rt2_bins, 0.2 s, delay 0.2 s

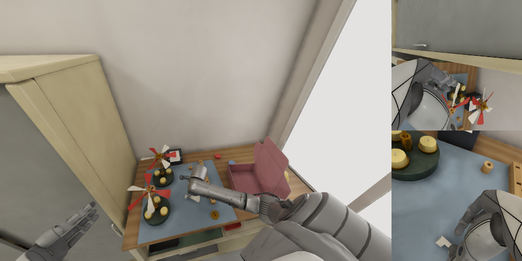R 534 -263 851, -19 37 -91, 79 -49 -37, 7, tips 17 34 122, 19 67 124, 7 47 80, -11 44 71. L 466 114 1212, 54 -84 -1, -45 -30 84, 104, tips 9 10 133, 25 -112 135, 6 -113 135, -11 -113 131. Base. Camera 128 -49 1626, 69 -45 -56, -55 -84 0

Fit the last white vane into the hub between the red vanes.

0 128 127 128 127 135 113 238 128 128 128 128 128 128 128 128 128 128 128 128 128 128 128 128 128 128 0 128 128 128 128 128 128 128 128 128 128 128 128 128 128 128
